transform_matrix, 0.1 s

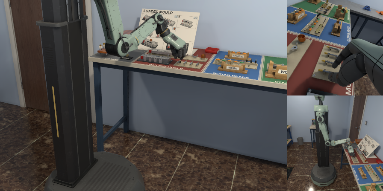R 322 501 51, 0 34 -94, 98 -17 -6, 6, tips 19 38 149, 21 73 150, 8 52 90, -13 48 80. Base. Camera 758 -1225 555, -33 86 -40, 93 36 2
matrix: 0.184 0.983 0.004 0.322 0.923 -0.174 0.342 0.501 0.337 -0.059 -0.940 0.051; gripper: 0.006; thumb: 0.019 0.038 0.149; index: 0.021 0.073 0.150; middle: 0.008 0.052 0.090; ring: -0.013 0.048 0.080
base: 0.000 0.000 0.000

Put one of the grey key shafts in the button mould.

matrix: 0.192 0.981 0.007 0.322 0.922 -0.183 0.342 0.501 0.337 -0.059 -0.940 0.035; gripper: 0.005; index: 0.021 0.074 0.150
